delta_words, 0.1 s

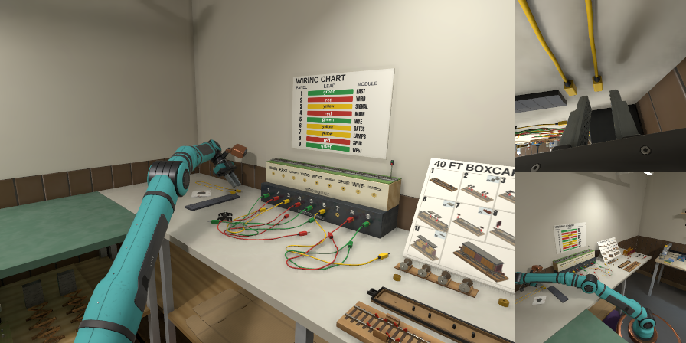R -105 378 1432, 58 71 -40, 57 0 83, 25. Camera 417, 0 21 98, 100 0 0

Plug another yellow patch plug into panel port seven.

R right 7 down 18 near 6 tipaway 0
